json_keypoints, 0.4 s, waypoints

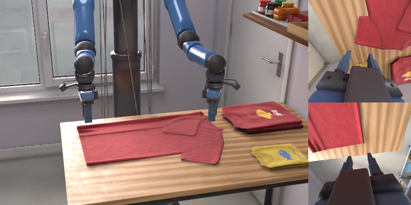R 648 -204 217, 0 0 -100, 99 17 0, 47. L 687 307 218, 0 1 -100, -94 35 0, 52. Base. Camera 2230 -127 944, -91 11 -39, 12 99 1
{"right": {"points": [648.2, -203.6, 336.7, 615.1, -209.1, 216.8, 681.0, -198.0, 216.7]}, "left": {"points": [687.0, 306.5, 338.2, 653.1, 319.7, 218.4, 720.2, 294.5, 218.1]}, "base": [0.0, 0.0, 0.000]}

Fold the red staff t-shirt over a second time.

{"right": {"points": [648.6, -203.4, 237.3, 615.4, -209.0, 117.3, 681.3, -197.8, 117.2]}, "left": {"points": [687.5, 306.6, 238.1, 653.6, 319.9, 118.3, 720.7, 294.7, 117.9]}, "base": [-0.1, 0.1, 0.000]}
